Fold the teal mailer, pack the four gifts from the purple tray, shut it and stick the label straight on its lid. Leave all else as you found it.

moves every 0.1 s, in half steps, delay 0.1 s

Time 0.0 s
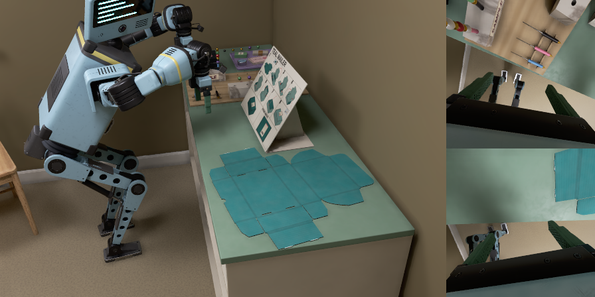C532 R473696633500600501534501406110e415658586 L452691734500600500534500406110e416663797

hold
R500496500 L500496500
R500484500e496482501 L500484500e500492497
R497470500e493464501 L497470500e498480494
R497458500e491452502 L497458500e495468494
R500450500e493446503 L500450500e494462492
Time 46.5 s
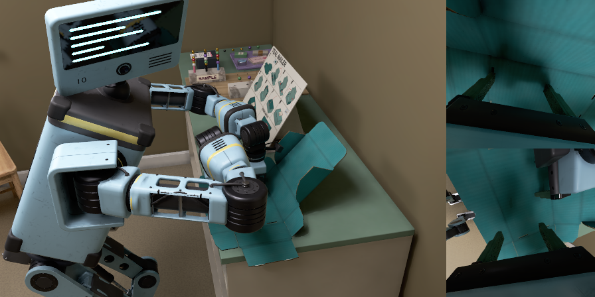C532 R501715514530595505594469515074e505658437 L517732544500600500516500401102e475677609

R549524507502500483500
R537528504501500492500
R521520504
hold
hold
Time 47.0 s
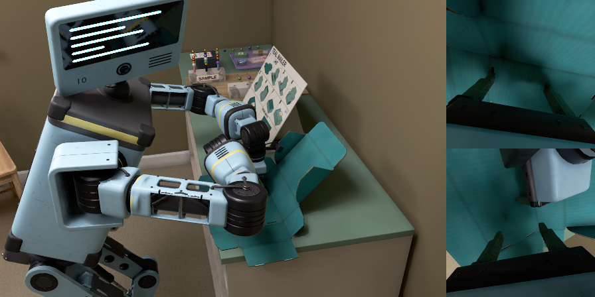C532 R513720516542591507589458515074e504661437 L517732544500600500516500401102e475677609

hold
hold
R497498500
R479482496499500506500
R459470494499500511500
R442476492498500520500
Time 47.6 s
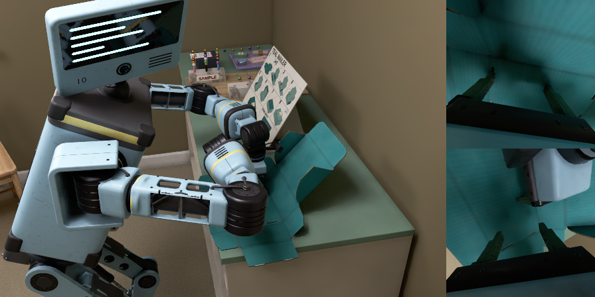C532 R511719515540591507590459515074e504661436 L517732544500600500516500401102e475677609

R437486489497502525460e500492500
R452474485498504523460e500484490
R471458477501506517460e496478475
R473472460507512518460
R468500441510518522462
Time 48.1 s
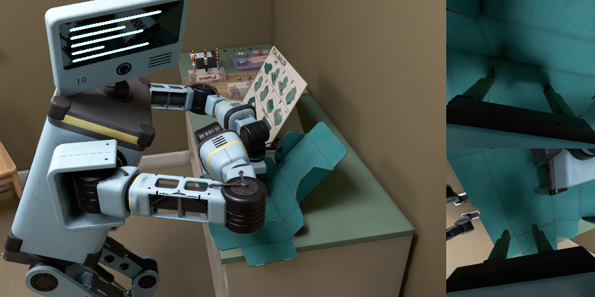C532 R498710511524597505596476513038e504657434 L517732544500600500516500401102e475677609

R464514434513522526500
R464514434513522526500
R464512434513520526500
R466514435513522526500
R472522443510524522500
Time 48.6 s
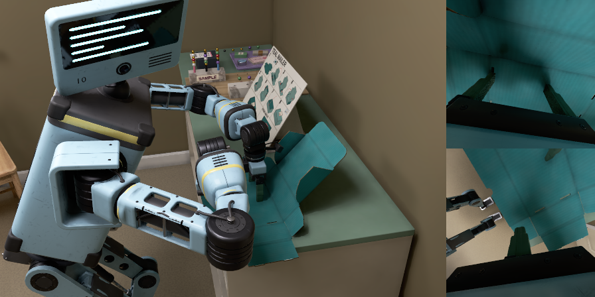C532 R488712494503599514600498493000e494661410 L517732544500600500516500401102e475677609

R479534455506524521500
R493552475503526516500
R505562491499528508500e487522490
R509546498498520504500
R506518501
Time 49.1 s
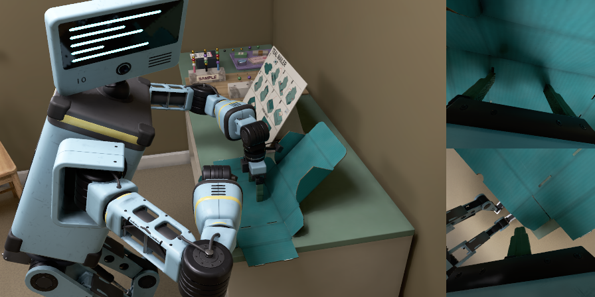C532 R484723485492598520594514469000e484667397 L517732544500600500516500401102e475677609

R501504502500502500500
hold
hold
hold
R503482513497492497540
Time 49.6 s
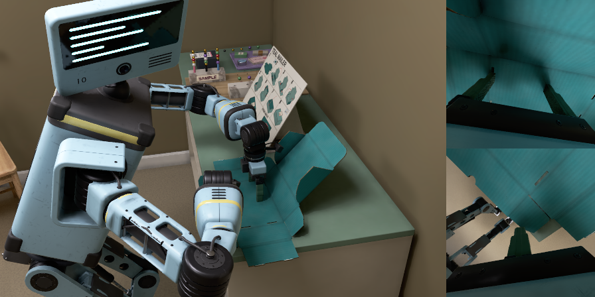C532 R484725485492598520593515465000e484668397 L517732544500600500516500401102e475677609

R501466527495484497540
R503474542492476493540
R503492549491470492540
R504502553490468490540
R504502553490468490540
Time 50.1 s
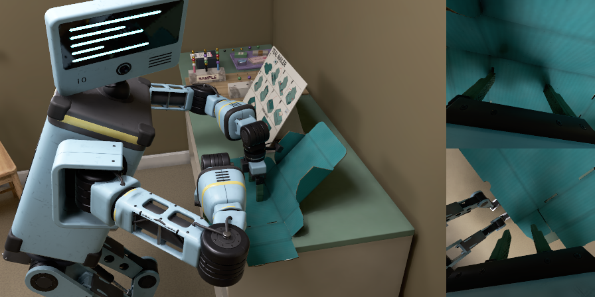C532 R484720494495599513598507484049e492666408 L517732544500600500516500401102e475677609

R505504550490470490535
R505504547490470490500
R504506543490468490500
R505514537491470492500e519492559
R504538530493482495500
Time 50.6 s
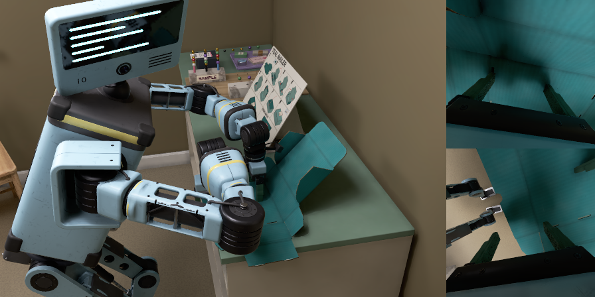C532 R485722506502600502599498513091e502666428 L517732544500600500516500401102e475677609

R503558523
R500554513500498500500
R501536504
R500520500
R502510499
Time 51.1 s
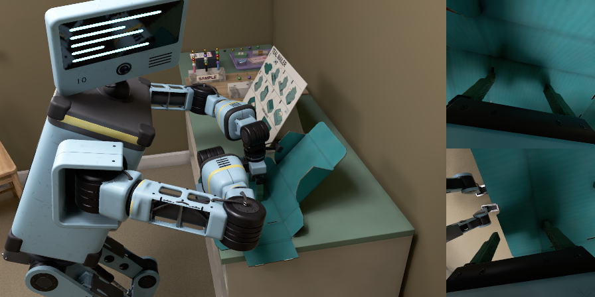C532 R485733511503600500598497519091e503671436 L517732544500600500516500401102e475677609

hold
R500508500
hold
hold
R510508500500500503482
R519508498
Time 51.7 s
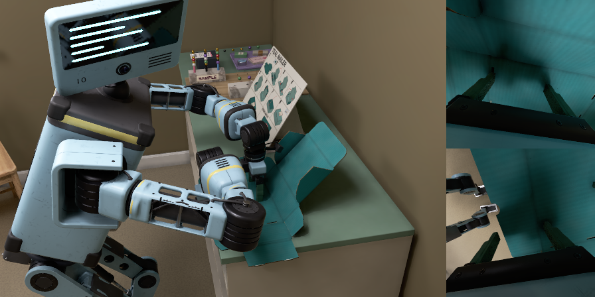C532 R486733511505600501598495519089e503671436 L517732544501600500516500401102e475677609

hold
R510510497499500506500
R510504497497502518500
R510500497492502532500
R510496497492502538507
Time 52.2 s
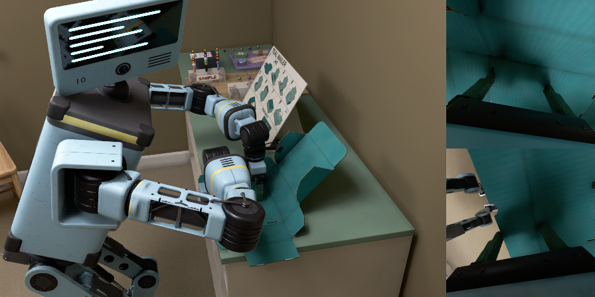C532 R487732511496600500598504520076e502671435 L517732544501600500516500401102e475677609

R512496498493502539500
R512496498493502539500
R510498500492502535500
R502506499496502508500
R493516495504504479514e498492488
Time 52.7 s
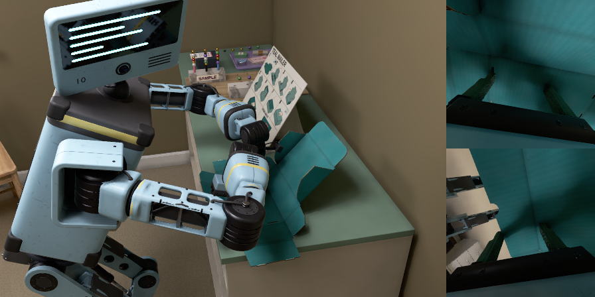C532 R488728511466594493592534519074e503672437 L517732544501600500516500401102e475677609

R492522496506502467512
R503526497505502465500
R503526497504502466500
R505524496505502468489
R512510498505500478500
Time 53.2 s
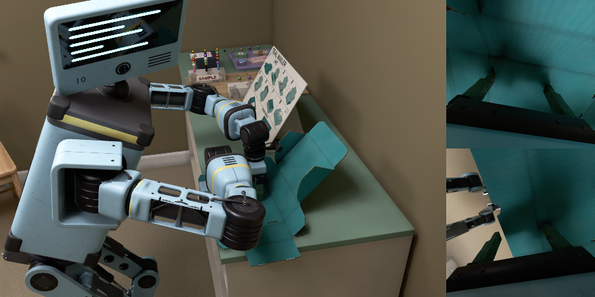C532 R487732511499600500598501519079e503670435 L517732544501600500516500401102e475677609

R509494498501500489500
R514476501501502492500
R515466503502502493500
R519462505501500492500
R524462504502500490500
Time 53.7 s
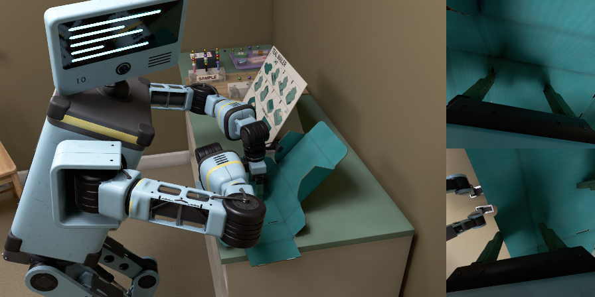C532 R488728510510599502598490519075e503668435 L517732544501600500516500401102e475677609

R528464506504502489500
R532462508503502487500
R539464510503502485500e506466501
R547466511505502483500e503472500
R557472510505502481500e502478499
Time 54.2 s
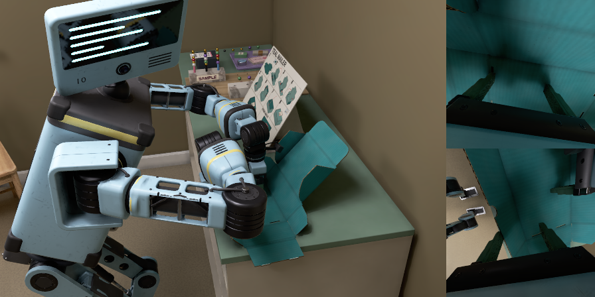C532 R495719512520598504596479519075e504661435 L517732544501600500516500401102e475677609

R566482511504502479500
R568498512504502476500
R566510511504500473500
R555524507504500479500
R542530504
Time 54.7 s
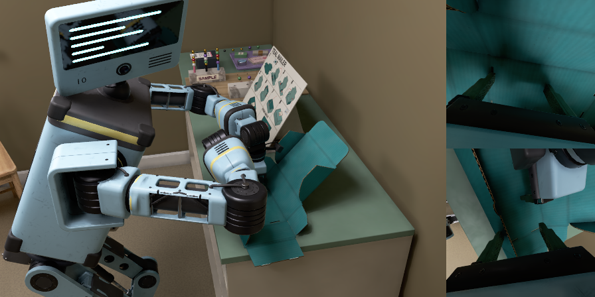C532 R510717515539592508590460518074e504659436 L517732544501600500516500401102e475677609

R525522503
R511510501500500497500
hold
hold
hold
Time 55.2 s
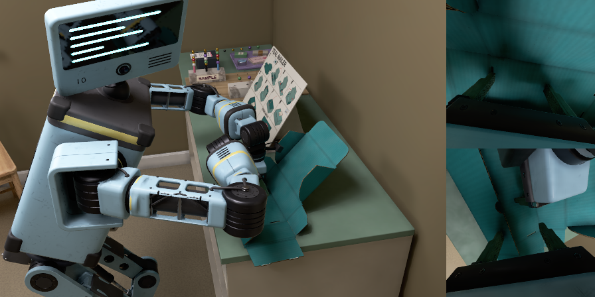C532 R514720516541591509589459518074e504661435 L517732544501600500516500401102e475677609

R503502497
R485488494500502503500
R462474492498502510500
R443478490497500518500
R439486488496500524460e500488497
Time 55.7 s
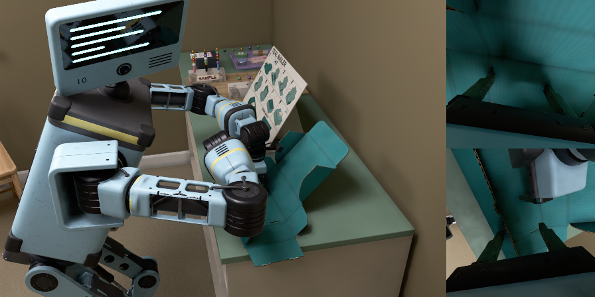C532 R508717514536593507591463518074e504660435 L517732544501600500516500401102e475677609

R452472482498504523460
R470454475501506517460
R472470459507512518460
R468496441510518522465
R466512432511522527500
